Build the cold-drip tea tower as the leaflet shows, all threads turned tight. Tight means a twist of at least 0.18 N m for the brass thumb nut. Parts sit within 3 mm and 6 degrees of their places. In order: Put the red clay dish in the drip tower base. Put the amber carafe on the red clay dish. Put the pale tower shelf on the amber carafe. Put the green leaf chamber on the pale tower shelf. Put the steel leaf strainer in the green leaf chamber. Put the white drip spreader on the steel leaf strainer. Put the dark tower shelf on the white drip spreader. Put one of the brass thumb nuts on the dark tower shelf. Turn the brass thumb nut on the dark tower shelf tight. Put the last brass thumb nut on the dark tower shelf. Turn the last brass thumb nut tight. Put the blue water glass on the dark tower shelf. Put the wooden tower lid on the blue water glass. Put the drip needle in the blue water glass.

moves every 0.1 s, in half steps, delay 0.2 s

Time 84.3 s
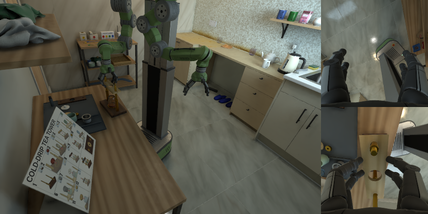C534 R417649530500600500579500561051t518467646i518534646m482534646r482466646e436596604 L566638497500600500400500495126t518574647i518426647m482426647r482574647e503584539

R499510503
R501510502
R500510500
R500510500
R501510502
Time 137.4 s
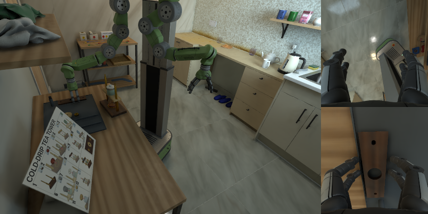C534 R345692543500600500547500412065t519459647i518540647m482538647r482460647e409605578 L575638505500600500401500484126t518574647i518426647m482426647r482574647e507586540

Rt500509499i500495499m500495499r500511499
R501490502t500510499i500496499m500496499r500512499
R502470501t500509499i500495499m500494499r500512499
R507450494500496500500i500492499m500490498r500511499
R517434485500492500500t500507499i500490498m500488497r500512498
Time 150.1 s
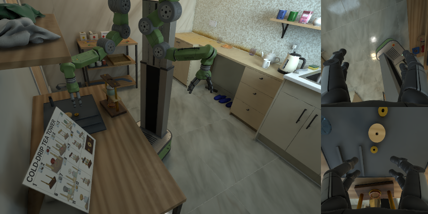C534 R369667496501600500452500587071t518456646i518543646m482544646r482456646e412590559 L575638505500600500401500484126t518574647i518426647m482426647r482574647e507586540

R499510502500488500500t500504500i500497500m500497500r500503500
R501508502500488500500t500506499i500490499m500490499r500510499
R501508502500488500500t500501500i500499500m500499500r500501500
R500508500498488501500t500504500i500496500m500496500r500505500
R498508501498488501500t500508499i500489498m500489498r500511498
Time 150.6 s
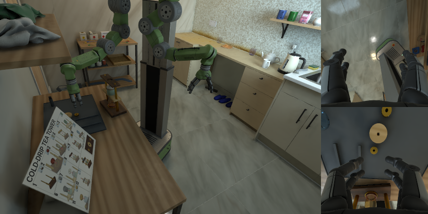C534 R369670497500600501443499582045t518469646i518530646m482530646r482469646e411591559 L575638505500600500401500484126t518574647i518426647m482426647r482574647e507586540

R499514502501488502500t500501500i500499500m500499500r500501500
R499520502501490502500t500504499i500494499m500494499r500506499
R501526502t500497501i500504501m500504501r500496501
R501530502i500503501
R501532502
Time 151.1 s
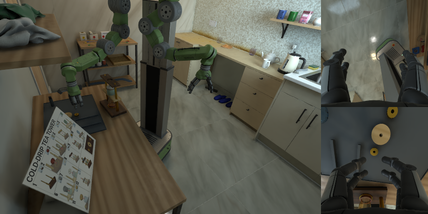C534 R369675497499600501435499576034t518474646i518524645m482524646r482475646e411592558 L575638505500600500401500484126t518574647i518426647m482426647r482574647e507586540

R501534502
R501532502
R501532502
R501530502
R501530502
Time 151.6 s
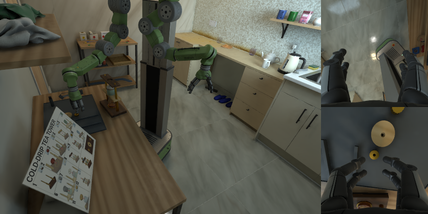C534 R369684497499600501435499576040t518472647i518528646m482527646r482472646e409593556 L575638505500600500401500484126t518574647i518426647m482426647r482574647e507586540

R501526502
R501522502
hold
R501502502
hold
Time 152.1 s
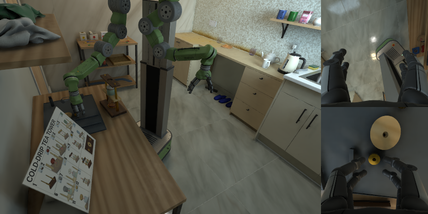C534 R369691497499600501435499576040t518472647i518528646m482527646r482472646e408594554 L575638505500600500401500484126t518574647i518426647m482426647r482574647e507586540

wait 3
Rt500505500i500496500m500496500r500504500
Rt500511500i500490500m500490500r500510500
Rt500512500i500489500m500489500r500511500
Rt500505500i500495500m500495500r500505500
Rt500503498i500495498m500496498r500505498
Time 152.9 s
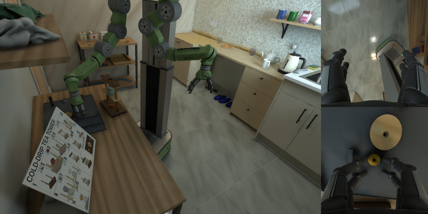C534 R369691497499600500435499576027t518479647i518522646m482522646r482478646e408594554 L575638505500600500401500484126t518574647i518426647m482426647r482574647e507586540

R501500502t500509496i500485494m500489495r500511495
Rt500515493i500478490m500481491r500519491
Rt500514494i500479491m500484493r500515493
R501490502t500517494i500478492m500489496r500511496
R501472502t500516494i500478492
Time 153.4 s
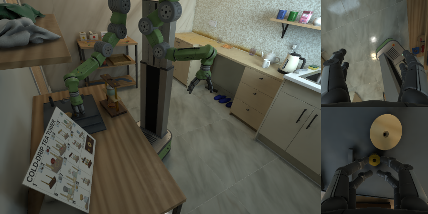C534 R369692497499600501435499576021t518482646i518519645m482506641r482494641e408594554 L575638505500600500401500484126t518574647i518426647m482426647r482574647e507586540

R505448503500498500500
R511422503500494500500i500477491
R521408507500490500500
R534402509500486500500
R543404513499480498500
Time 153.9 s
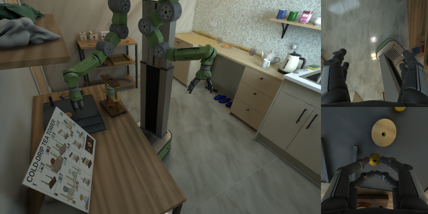C534 R370679497499600500433499574021t518482646i518519646m482506641r482494641e413593560 L575638505500600500401500484126t518574647i518426647m482426647r482574647e507586540

R549406513501476498500
R553410512502474499500
R556412513502472499500
R561416516502472499500
R566418519502474499500
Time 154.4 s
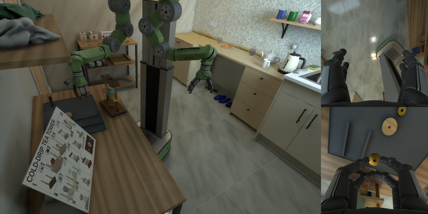C534 R383654500499600499419500559021t518482646i518519646m482506641r482494641e421588569 L575638505500600500401500484126t518574647i518426647m482426647r482574647e507586540

R570422520501474498500
R575428522501472498500e525478528
R582436525502472499500e523490531
R586448526502474499500e521496531
R593460528502474499500e519498532
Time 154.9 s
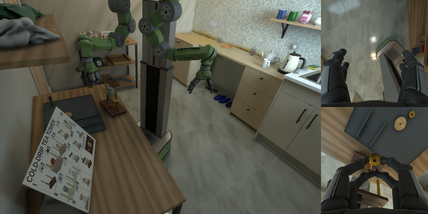C534 R401633505499600499407499537021t518482646i518519646m482506641r482494641e429583578 L575638505500600500401500484126t518574647i518426647m482426647r482574647e507586540

R596472531501474498500e516502535
R594484532501478498500e512502534
R583496529501484498500e508502529
R567504523e504506522 Le500498500
R549508517502496499500
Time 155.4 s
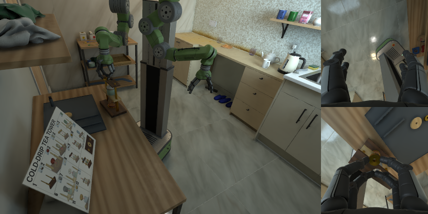C534 R425625512499600499401499516021t518482646i518519646m482506641r482494641e433583587 L575638505500600500401500484126t518574647i518426647m482426647r482574647e507587540

R530506510
R512502505
hold
R499500502499500498500
hold
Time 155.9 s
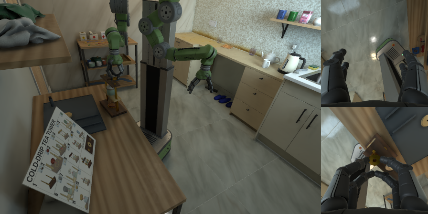C534 R434626515499600500401499513021t518482646i518519646m482506641r482494641e433584590 L575638505500600500401500484126t518574647i518426647m482426647r482574647e507586540

hold
R500508494
R501516487
R501516487
R502512491
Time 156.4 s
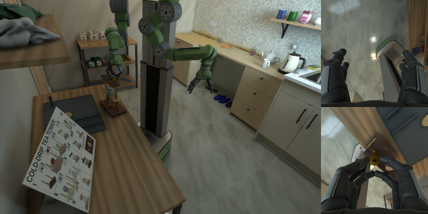C534 R434627514499600500401500513021t518482646i518519646m482506641r482494641e433585588 L575638505500600500401500484126t518574647i518426647m482426647r482574647e507586540

R501508496
hold
hold
hold
hold
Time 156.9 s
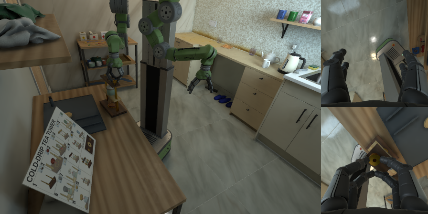C534 R435630513499600500401500513021t518482646i518519646m482506641r482494641e433586587 L575638505500600500401500484126t518574647i518426647m482426647r482574647e507586540

hold
R498502501
R496506501501500502500
R499510502
R501510502
R501510502
R498508501
